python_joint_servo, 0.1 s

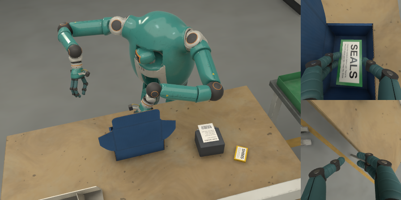R joints 50 82 -30 125 79 -75 57, 455 -269 976, 38 20 -90, 93 -8 37, 29, tips 0 -24 145, 12 22 146, -12 22 147. L joints 70 54 -44 104 71 -78 98, 545 119 965, 34 -32 -88, -77 -64 -6, 50, tips 0 34 145, 12 -31 146, -12 -36 147. Torso joints 468. Base. Camera 1453 721 2180, -63 -35 -69, -44 90 -5
right.servo_j([0.881, 1.427, -0.521, 2.182, 1.382, -1.301, 0.992])
right.gripper.move(0.029)
right.move_thumb(0.000, -0.024, 0.145)
right.move_index(0.012, 0.022, 0.146)
right.move_middle(-0.012, 0.022, 0.147)
left.servo_j([1.222, 0.935, -0.768, 1.819, 1.246, -1.364, 1.708])
left.gripper.move(0.050)
left.move_thumb(0.000, 0.034, 0.145)
left.move_index(0.012, -0.031, 0.146)
left.move_middle(-0.012, -0.036, 0.147)
torso.move(0.468)
base.move(0.000, 0.000, 0.000)

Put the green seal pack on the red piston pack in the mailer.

right.move_middle(-0.012, 0.023, 0.146)
left.servo_j([1.158, 0.915, -0.794, 1.799, 1.185, -1.301, 1.685])
left.gripper.move(0.035)
left.move_thumb(0.000, 0.025, 0.143)
left.move_index(0.012, -0.027, 0.146)
left.move_middle(-0.012, -0.026, 0.146)
